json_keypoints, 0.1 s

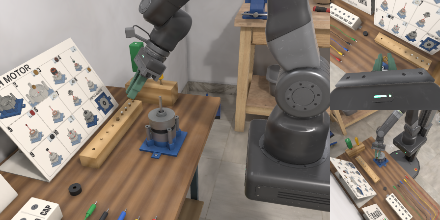R 497 -11 188, 51 33 -79, 54 -84 0, 14. Camera 178 674 579, 27 -81 -52, -96 -27 -7
{"arm": {"points": [435.6, -50.8, 283.2, 487.8, 3.1, 188.0, 506.3, -25.9, 187.9]}}

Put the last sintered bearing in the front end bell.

{"arm": {"points": [392.2, -65.9, 299.4, 449.4, -20.7, 203.5, 459.5, -37.9, 203.5]}}
